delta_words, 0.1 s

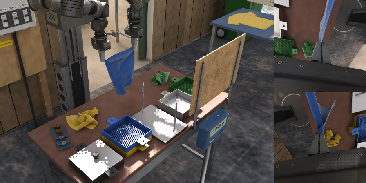R -191 745 1453, 2 100 1, 71 0 -70, 2. L -15 749 1633, -1 100 -3, -72 1 69, 2. Base. Camera 1049, 0 55 83, 100 -1 0

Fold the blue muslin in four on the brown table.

R left 3 down 3 near 2 tipnear 1 tipleft 1 close 2 L right 2 up 2 away 3 tipaway 2 cw 1 tipright 1 close 1 B500500500
